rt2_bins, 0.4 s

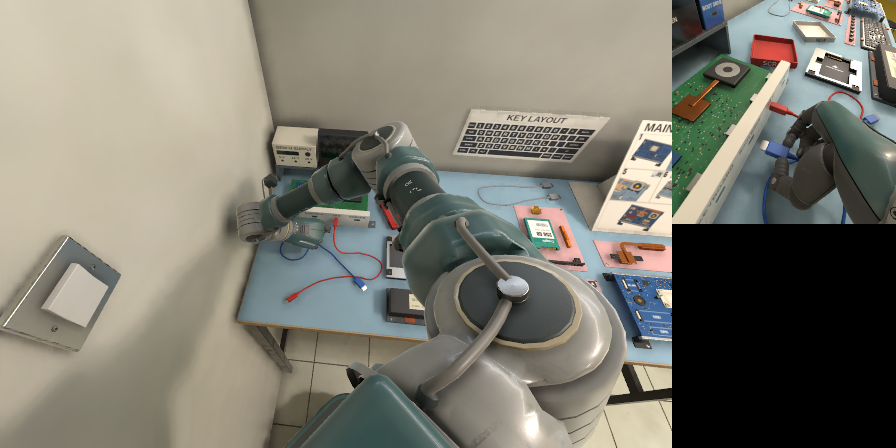R 491 -313 25, 31 -31 -90, -72 -69 -1, 4, tips 18 33 106, 18 60 108, 7 44 67, -10 41 59, -22 40 53. Base. Head -42 55. Camera 107 -53 720, 42 -38 -82, -67 -74 0

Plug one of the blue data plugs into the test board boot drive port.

0 131 124 128 127 127 128 252 128 128 128 128 128 128 128 128 128 128 128 128 128 128 128 128 128 128 128 128
